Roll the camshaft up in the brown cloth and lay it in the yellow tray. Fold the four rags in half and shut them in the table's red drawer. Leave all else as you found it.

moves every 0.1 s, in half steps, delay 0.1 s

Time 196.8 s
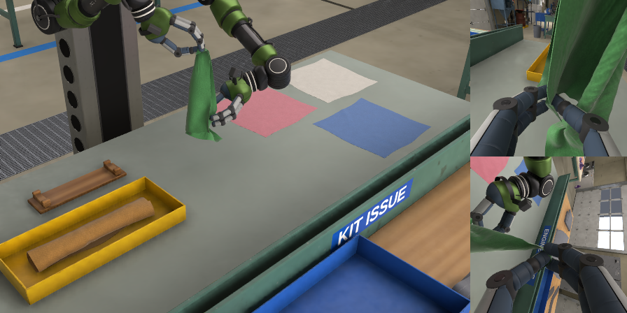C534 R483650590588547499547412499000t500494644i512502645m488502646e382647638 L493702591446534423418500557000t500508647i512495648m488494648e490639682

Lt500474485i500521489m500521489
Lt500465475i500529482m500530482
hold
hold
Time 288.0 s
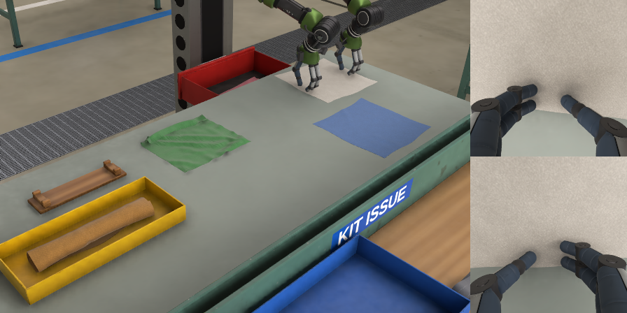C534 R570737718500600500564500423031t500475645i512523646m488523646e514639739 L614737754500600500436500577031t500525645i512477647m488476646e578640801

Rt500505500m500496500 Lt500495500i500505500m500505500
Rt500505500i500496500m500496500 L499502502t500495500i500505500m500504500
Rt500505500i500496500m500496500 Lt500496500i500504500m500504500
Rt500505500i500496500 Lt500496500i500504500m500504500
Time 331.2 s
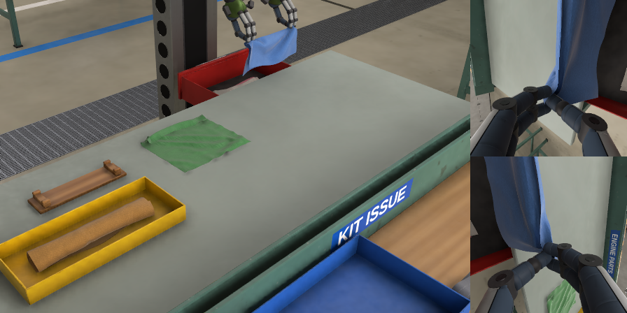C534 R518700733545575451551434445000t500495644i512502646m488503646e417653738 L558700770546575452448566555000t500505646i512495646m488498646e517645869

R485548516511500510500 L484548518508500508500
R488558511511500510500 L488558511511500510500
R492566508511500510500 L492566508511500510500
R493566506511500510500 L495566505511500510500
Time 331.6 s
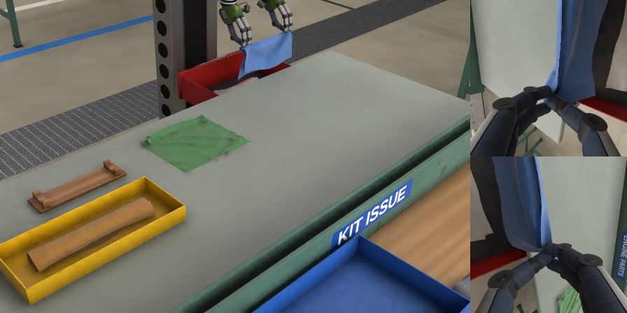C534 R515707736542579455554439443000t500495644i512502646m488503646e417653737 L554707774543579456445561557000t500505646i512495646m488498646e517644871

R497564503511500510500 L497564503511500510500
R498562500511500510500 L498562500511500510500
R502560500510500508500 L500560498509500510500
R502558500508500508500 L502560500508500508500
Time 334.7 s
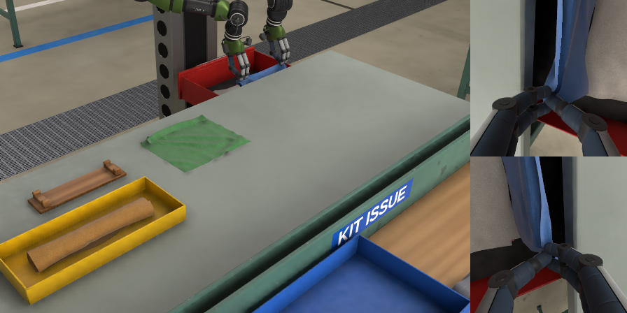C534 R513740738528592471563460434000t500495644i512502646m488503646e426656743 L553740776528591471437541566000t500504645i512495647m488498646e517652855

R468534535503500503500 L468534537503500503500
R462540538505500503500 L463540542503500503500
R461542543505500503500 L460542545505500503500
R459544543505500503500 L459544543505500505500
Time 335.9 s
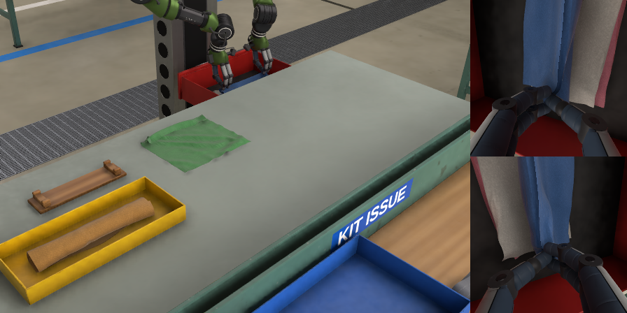C534 R497758756523594476565466432000t500495644i512502646m488503646e426656734 L537758793523594476435534568000t500504645i512495647m488498646e525649864

R479522522 L477522524
R479520522 L479520524502500501500
R481518521 L481518521
R480516519502500501500 L483516521
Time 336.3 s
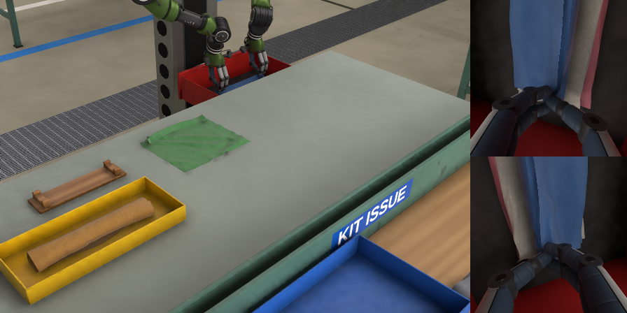C534 R494762760522595477565468431000t500496644i512502646m488503646e427656732 L533762797523595477435532569000t500504645i512495647m488498646e530649865

R482516519 L482514519500500502500
R484512516 L486512518
R490508511 L489508513
hold
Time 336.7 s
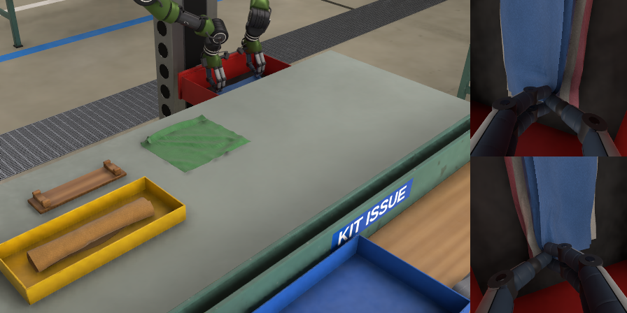C534 R491765763522595478565469431000t500496644i512502646m488503646e428656730 L531765801522595477435532569000t500504645i512495647m488498646e536649865

hold
R498500500
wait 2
Rt500525483i500479487m500480488 Lt500472481i500522487m500519488
R500500500500500502500t500508493i500495495m500496495 L500500498500500502500t500490492i500507495m500504496
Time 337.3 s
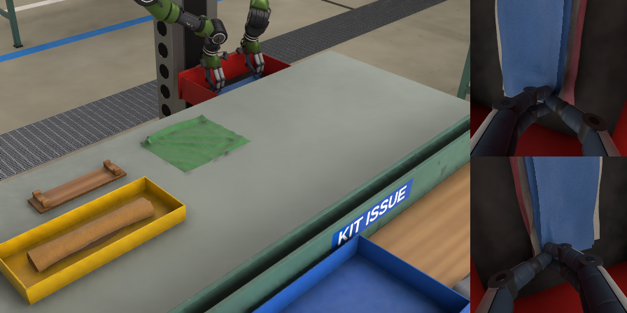C534 R490765764522595478565469431000t500496644i512502646m488503646e429656729 L530765802522595477435531569000t500504645i512495647m488498646e537649865

Rt500487500i500514500m500514500 Lt500512499i500488499m500485500
Rt500479502i500518501m500520501 Lt500521500i500481500m500481501
Rt500477503i500522501m500521502 Lt500523501i500479501m500478502
R500498500500498500500t500488502i500513501m500511501 L500498500t500513501i500488501m500487501
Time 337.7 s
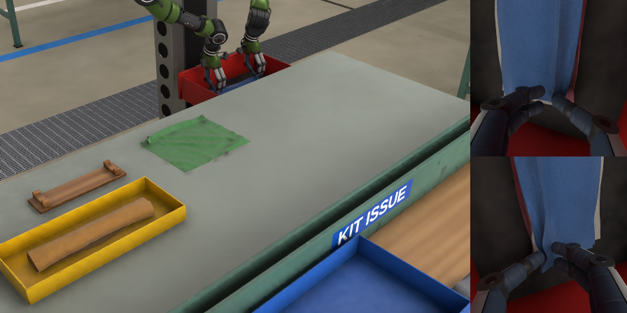C534 R490765763521595478566470431018t500482645i512515646m488517646e429656730 L530765801521595478434531569018t500518645i512483646m488484646e536649865

R500494500t500497500i500506500 L502494500502500501500t500504501i500496501m500495501
R500486500500500502500t500501500 L502486500
R502478500 L501478498502500501500t500499500i500501500m500501500
R501470498502500501500 L501470498
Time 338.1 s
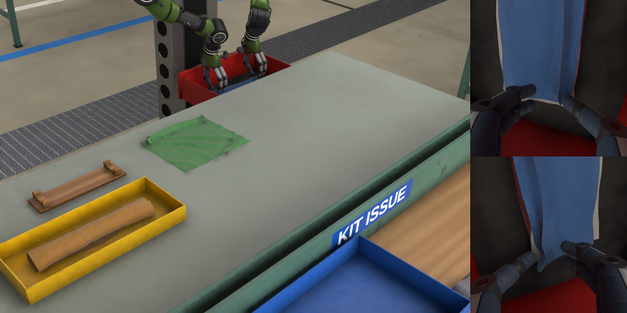C534 R490764764521595478566470431033t500475645i512524646m488524647e428656729 L530764801520595478434530569034t500526646i512475647m488475647e535649865

R501466498500500500500 L501466496
R503462495498500499500 L503462495498500499500
R504458493495500497500 L505458495495500495500
R508454490495500495500 L508454492495500495500
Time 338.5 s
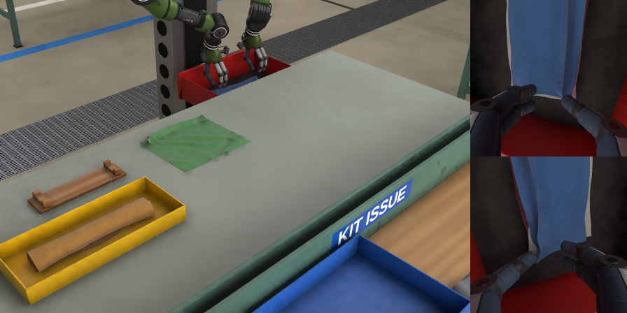C534 R490759763520595478566470431032t500475645i512524646m488524647e426655729 L530759801520596478434530569032t500525645i512476647m488476647e534647868

R511450487495500495500 L511450487495500495500
R513446486494500493500 L515446484495500495500
R516442484494500493500 L516440482494500493500
R516442482495500495500 L516440482494500493500
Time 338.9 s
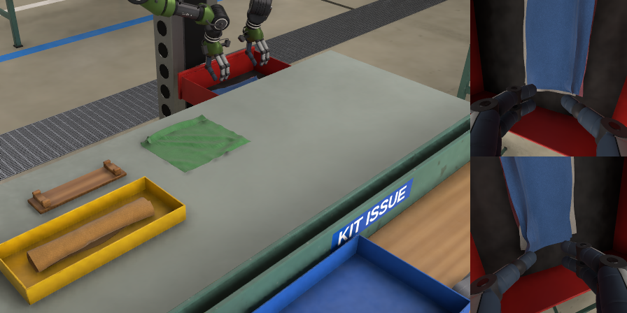C534 R493750761524594475565466432032t500475645i512524646m488524647e423654727 L532750799523594475435534568032t500525645i512476647m488476647e534645872

R513456484495500497500 L511456487
hold
hold
L502498500
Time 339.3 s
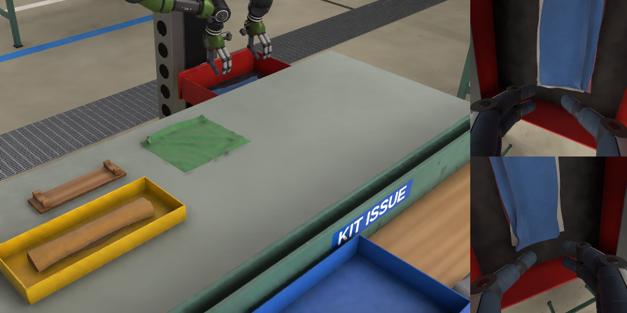C534 R494743759525593473565463433032t500475645i512524646m488524647e420653727 L534743797525593473436537567032t500525645i512476647m488476647e532643875

hold
hold
hold
R511476485497500495500 L508476482497500497500
R523452469494500491500 L516452465492500492500
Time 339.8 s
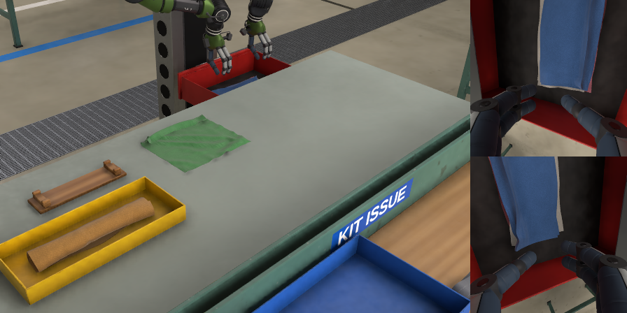C534 R494743759525593473565463433032t500475645i512524646m488524647e420653727 L534743797525593473436537567032t500525645i512476647m488476647e532643875

R532434457489500488500 L524432449489500488500
R537430451489500488500 L529430443487500489500
R541434449486500487500 L532434440487500489500
R542440446486502487500 L536440439487500489500
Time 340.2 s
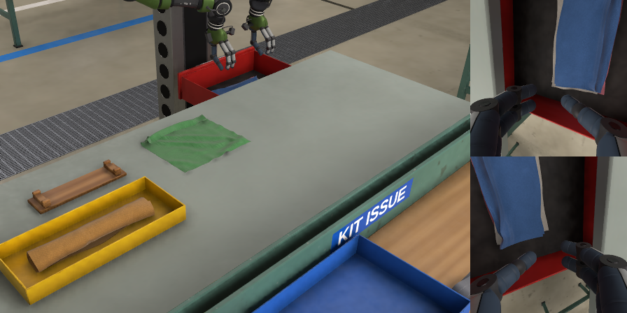C534 R499734753530590469563457435032t500475645i512524646m488524647e416652729 L538734790530590468438543565032t500525645i512476647m488476647e530643875

R544450444486502487500 L538450439488500486500
R545460441487500489500 L540460436489500488500
R547470439492500494500 L544470435
R550476436 L546476435
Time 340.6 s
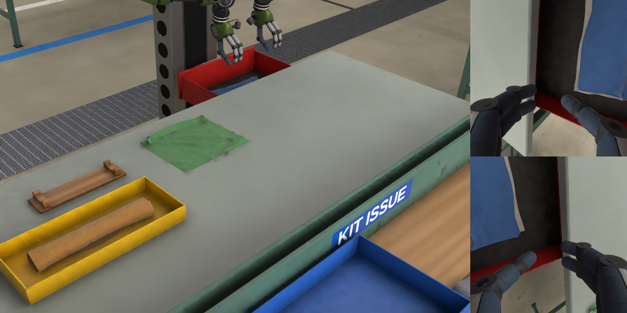C534 R506725744536585463559448438032t500475645i512524646m488524647e414652734 L544725779535586462441552562032t500525645i512476647m488476647e526645872

R552482435500500502500 L549482432500500500500
R553484433503500503500 L551484432502500501500
R555486431 L554486429505500503500
R556486428503500503500 L556486426505500503500
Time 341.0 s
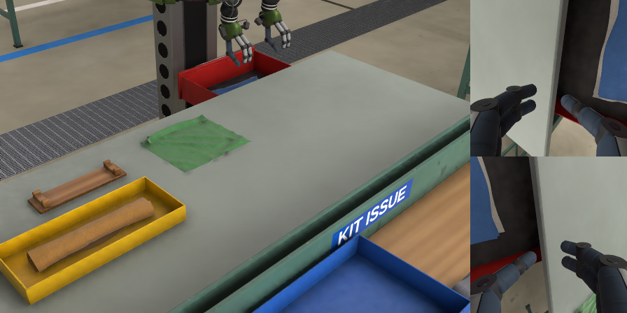C534 R515722733537585462559448438032t500475645i512524646m488524647e419654743 L552722769536585461442553562032t500525645i512476647m488476647e521650861

R558488426503500503500 L558488426505500503500
R560488425503500503500 L560488425503498503500
R561490423503500503500 L561490423503498503500
R563490422503500503500 L563490422503498503500
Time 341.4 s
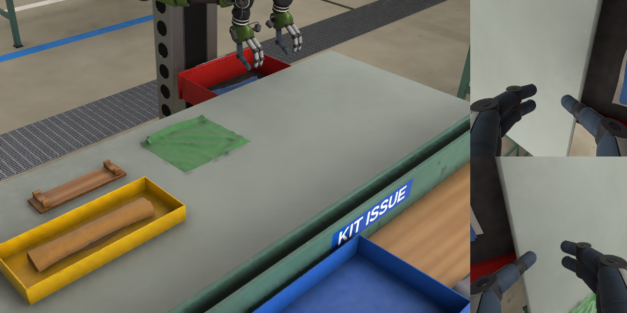C534 R524720721535587464560450437032t500475645i512524646m488524647e431658747 L561720756534587464441550563032t500525645i512476647m488476647e522656846

R564492420503500503500 L564492420505500503500
R566492418503500503500 L567492421505500503500
R568494417503500503500 L568494419505500503500
R565496420503500503500 L567494423503500503500
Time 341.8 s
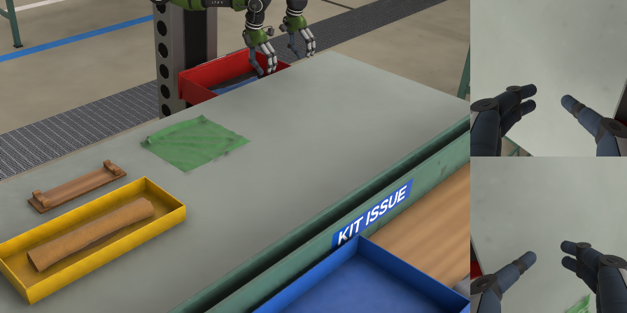C534 R535719708533588466561453436032t500475645i512524646m488524647e446660745 L572719743533588466439547564032t500525645i512476647m488476647e527660829

R546496443 L548496445
R523498469 L526496471
L506498492
hold
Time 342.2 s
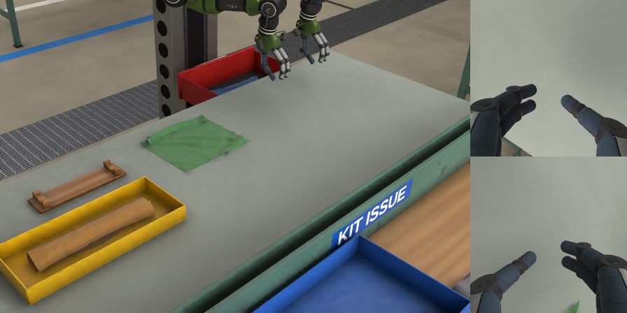C534 R544718697532589468562455436032t500475645i512524646m488524647e458660740 L581718733531589467438545564032t500525645i512476647m488476647e533660816

L497498503500500500500
hold
hold
B500498500
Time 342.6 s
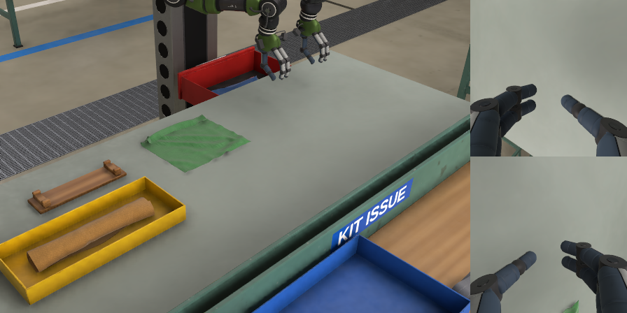C534 R543718697532589467562454436032t500475645i512524646m488524647e458660740 L581718733531589467438545564032t500525645i512476647m488476647e534660816

B499493500
B499485500
B498476501
B497468501
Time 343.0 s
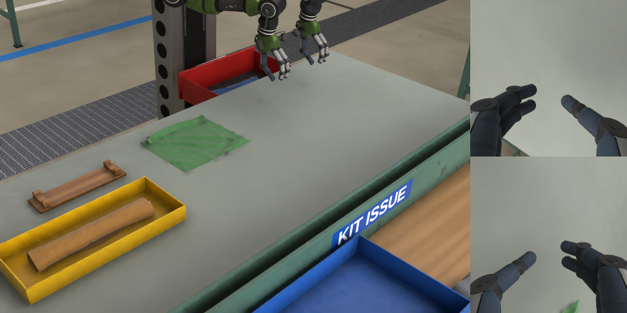C534 R542718696532589467562454436032t500475645i512524646m488524647e456660738 L579718732531589467438545564032t500525645i512476647m488476647e531660814

B496461501
B496454500
B496448500
B496443501
